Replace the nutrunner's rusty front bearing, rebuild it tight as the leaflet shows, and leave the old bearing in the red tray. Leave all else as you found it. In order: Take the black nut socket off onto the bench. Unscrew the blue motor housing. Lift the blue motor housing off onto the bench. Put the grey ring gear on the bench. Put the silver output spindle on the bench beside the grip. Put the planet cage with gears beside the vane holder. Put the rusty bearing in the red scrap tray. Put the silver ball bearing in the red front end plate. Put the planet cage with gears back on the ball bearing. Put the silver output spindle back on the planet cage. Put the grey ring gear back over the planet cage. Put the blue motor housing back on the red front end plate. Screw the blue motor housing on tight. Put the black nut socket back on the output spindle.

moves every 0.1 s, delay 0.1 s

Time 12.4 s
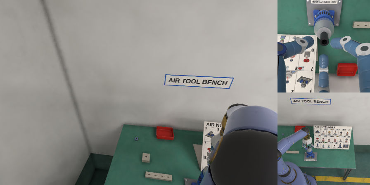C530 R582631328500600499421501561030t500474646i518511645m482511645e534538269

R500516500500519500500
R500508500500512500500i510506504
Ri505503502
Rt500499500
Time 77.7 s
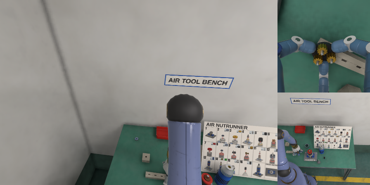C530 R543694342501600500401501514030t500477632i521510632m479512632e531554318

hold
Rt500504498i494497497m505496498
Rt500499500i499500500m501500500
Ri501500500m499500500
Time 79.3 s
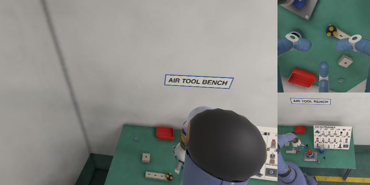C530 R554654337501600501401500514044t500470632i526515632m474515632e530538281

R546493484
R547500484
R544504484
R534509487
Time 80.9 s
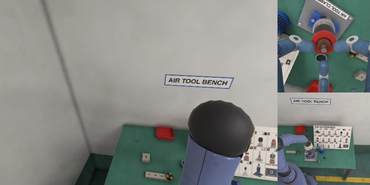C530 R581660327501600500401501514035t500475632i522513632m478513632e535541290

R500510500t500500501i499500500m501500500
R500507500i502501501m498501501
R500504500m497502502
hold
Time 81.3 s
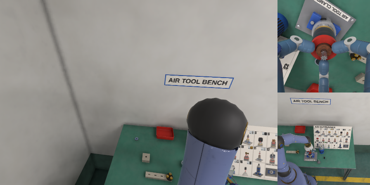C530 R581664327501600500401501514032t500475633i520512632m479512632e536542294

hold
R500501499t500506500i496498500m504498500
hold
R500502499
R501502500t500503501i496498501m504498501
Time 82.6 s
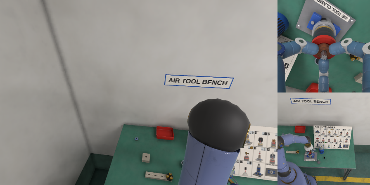C530 R581662327501600500401501513020t500482631i515509631m484509632e535541292

R497483508499502500500t500506497i492495495m509495494
R494481516500505500500i491495494m510495493
R490483531500506500500t500507496i490494494m510494493
R487488544500506501500t500508495i490494493m511494492
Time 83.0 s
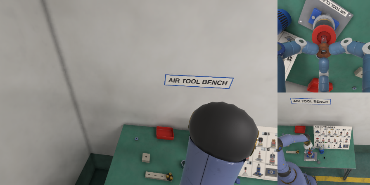C530 R580655330501600500401501516020t500482632i515509631m484509632e534540288

R484493552500507501500i489494492m512493492
R483495554500507500500t500509495i488494492
R481497555500506500500m512493491
R481498554501506500500m512493492
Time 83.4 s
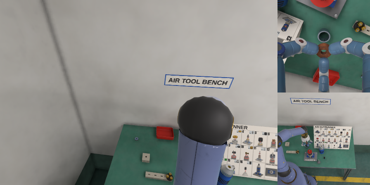C530 R574651350501600499403501526020t500482632i516509632m485509632e531543298

R480499553501507500500t500508495i489494493m511493492e488516533
R481500550501507501500e488518532
R482501553501506501500t500507495i490494493m510494493
R483503555501506500500
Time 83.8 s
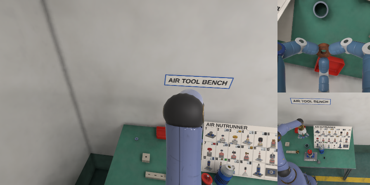C530 R566651371501600498406501535020t500482632i515509632m484509632e527550312

R482504554501507500500i491495494
R482505551501507500500
R484508550502506500500m509494494
R485513550502506500500
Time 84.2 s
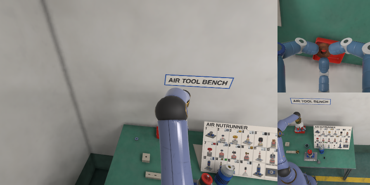C530 R558652394501600498410501543020t500482632i515509632m485509632e524561326

R485521547501507500500
R485530541501507500500
R489540531501506500500
R494546522502506500500e499537520
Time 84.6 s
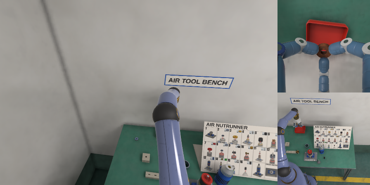C530 R551660413501600498414502552020t500482632i515509632m485509632e524578339

R499542513502507501500
R501530505502506500500
R503516501501504500500
hold
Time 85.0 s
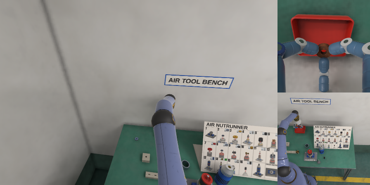C530 R549676419500600499419501559020t500482632i515509632m484509632e525590346

R501500500
hold
R500502499
R501511499
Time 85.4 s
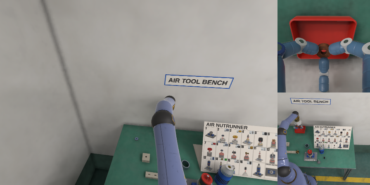C530 R550678419500600499420501560020t500482632i515509632m484509632e525591346

R501522498
R501531498
R500534499
R500527500
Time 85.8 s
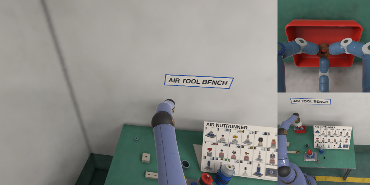C530 R550686418500600499420501560020t500482632i515509632m484509632e525594347

R500518500
R500508500
R500502500
hold
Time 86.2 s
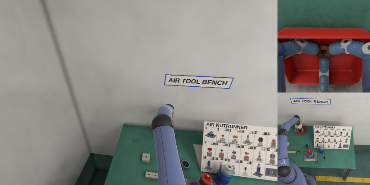C530 R550695418500600499420501560020t500482632i515509632m484509632e525599349

hold
Rt500503498i496497497m505497497
Rt500500501i499500500m501500500
Rt500499500i501501500m499500500
R500497500t500498500i502501500m498501500
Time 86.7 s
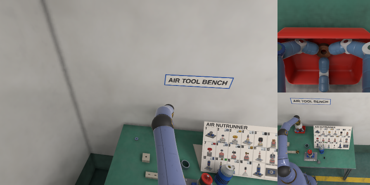C530 R550695418500600499420501560020t500482632i515509632m485509632e525599349

R500487499t500497499i503502500m497502500
R499475498t500497500
R489466498
R476465498
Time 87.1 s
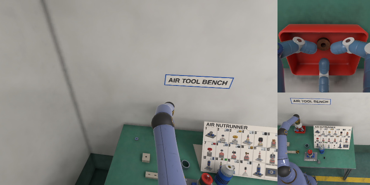C530 R550688418500600500420501560026t500479632i518511632m482511632e525595347

R460474496i501500501e473481490
R450485495e468486490
R445493494e468490490
R446496493e471492490
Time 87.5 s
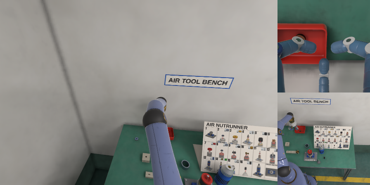C530 R532678416501600500420501560027t500478632i519511633m482511632e516587343

R445498493e471495490
R443499492e471497490
R444503490e472499490
R449507490e475501491
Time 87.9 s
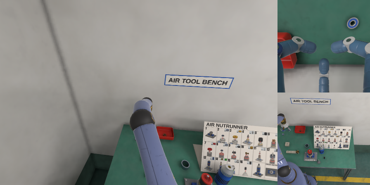C530 R509678413501600499420501560027t500478632i519511633m482511632e503584339

R463514493e482506496
R479520497e489511500
R492515499
hold
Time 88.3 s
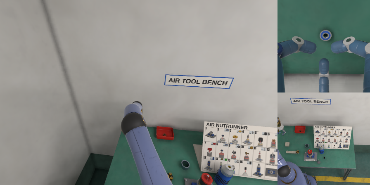C530 R496684410501600499420501560027t500478632i519511633m482511632e495586337

hold
hold
R499513497t500497501i502502500m497501501
R498525494t500495501i504503500m495502501
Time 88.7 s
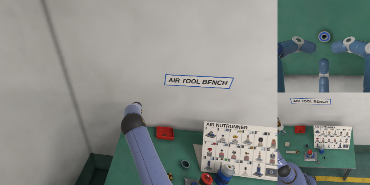C530 R495685410500600499420501560027t500478632i519511633m482511632e494587337

R498527495t500496500i504502500
R500520498
R501513500
R501508500
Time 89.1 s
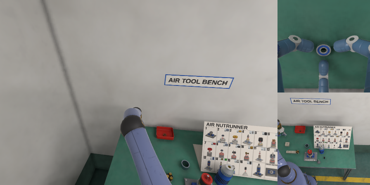C530 R495695409501600499420501560037t500474632i523513633m477513633e494591338

R500504500
hold
R500500500
hold
Rt500504500i497499499m503498499
R501499501t500506500i495498499m505497499
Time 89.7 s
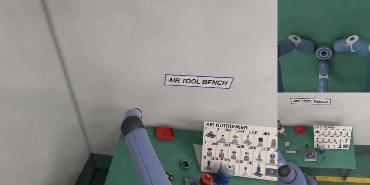C530 R495696409500600499420501560037t500474632i523513633m477513633e494592339

R501499502i495498500
R500500502t500503500i496498500m504498500
Rt500502500i496497500m504498500
Rt500502500i496497500m504498500
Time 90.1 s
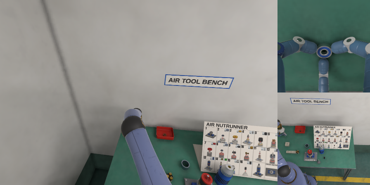C530 R495696409500600499420501560027t500479632i519511632m481511632e494593339

Rt500503500
R500500501t500502498i496498497m504498497
R500499501500499500500m504498497
R500491500t500503498i495497497m505497497
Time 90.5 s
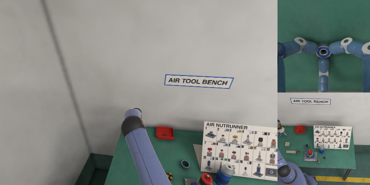C530 R495696410500600499420501560020t500481632i516509633m484509632e494593339

R501480499
R502465498t500504499i495497498m505497498
R503454497t500505498i494497497m506497497
R506447494t500505497i493496496m507496496
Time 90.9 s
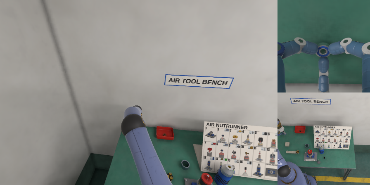C530 R495689409500600499419501559020t500481632i515508632m485509632e495588337

R511447490t500506496i492496495e503468482
R518448484i492495494m508495495
R523451478t500507496i491495494m509494494
R530457473i490494494
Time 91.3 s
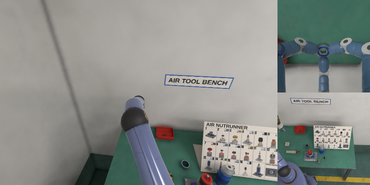C530 R500667405500600500420500559019t500482632i515509632m485509632e497574330

R533463469i491495494
R536471467t500506496
R538478465i492495495m508495495
R541484463e516476473
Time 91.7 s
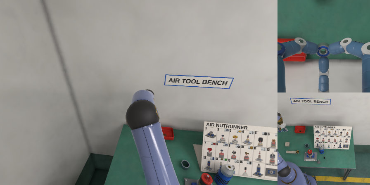C530 R513652393500600500420500559019t500481632i515509632m485509632e503559318

R543488462499501499500t500505497m507495496
R542492460i493496496
R543495458
R542497459i494496496m506496496
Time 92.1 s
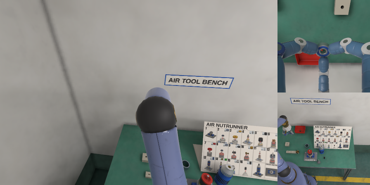C530 R530646378500600500420500560019t500481633i515508633m485509633e511549306

R541499460
R542502460t500504497i494497496
R543504459i495497496
R543503459m505496496
